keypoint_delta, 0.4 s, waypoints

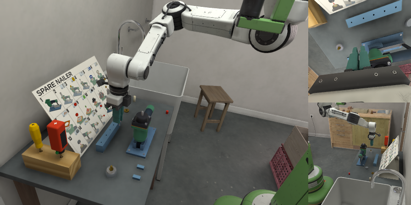R -91 479 633, -1 100 0, 34 1 94, 8. Base. Camera 657, 6 52 85, 99 -11 0

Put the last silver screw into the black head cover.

R531473502509500507492500495 B500500500
